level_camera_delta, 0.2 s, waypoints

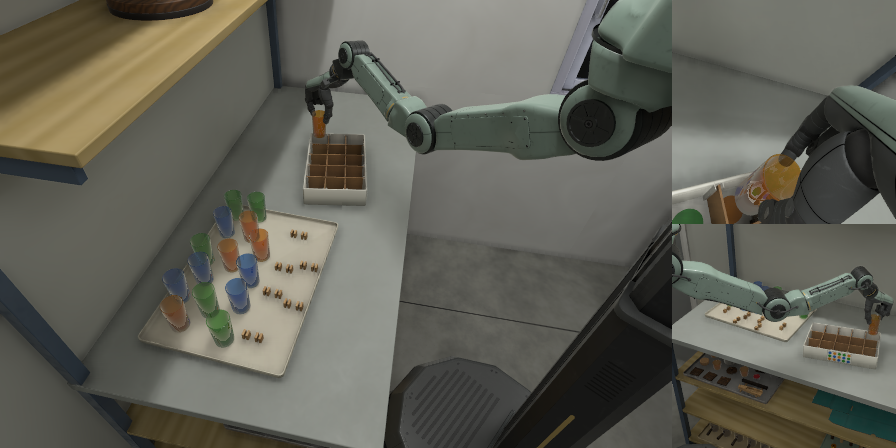R -48 667 1208, -1 100 1, -69 -2 73, 26, tips 19 25 148, 20 85 150, 8 54 76, -13 51 67. Base. Camera 817, 1 69 72, 100 -1 0

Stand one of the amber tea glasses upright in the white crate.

R499506501500500500485t501513498i501489498m500499501r500500500 B500500500
